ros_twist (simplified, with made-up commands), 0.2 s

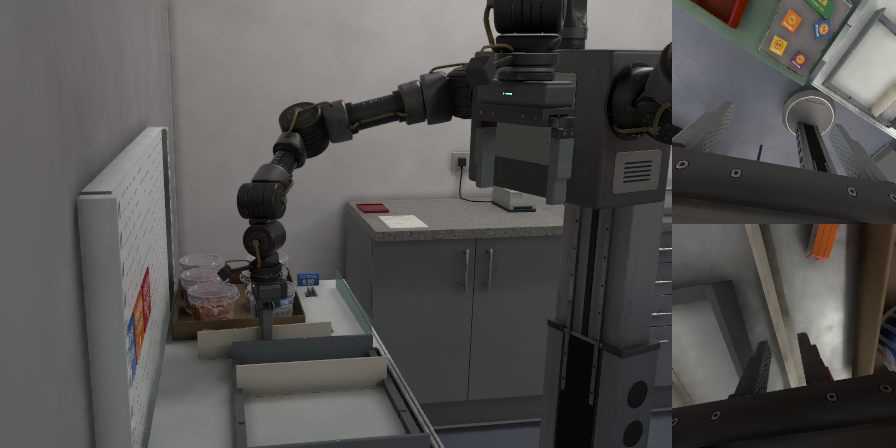R 545 -313 47, 0 0 -100, -24 -97 0, 32. L 505 382 471, 0 0 -100, 0 -100 0, 110. Base. Camera 1077 1001 610, -46 -86 -22, -88 47 1

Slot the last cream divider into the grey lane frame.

right_twist: {linear: {x: 0.001, y: -0.002, z: -0.001}, angular: {x: 0.03, y: 0.04, z: 0.00}}
right_gripper: {position: 0.000}
left_twist: {linear: {x: 0.000, y: 0.000, z: 0.000}, angular: {x: 0.00, y: 0.00, z: 0.00}}
left_gripper: {position: 0.110}
cmd_vel: {linear: {x: 0.000, y: 0.000}, angular: {z: 0.00}}
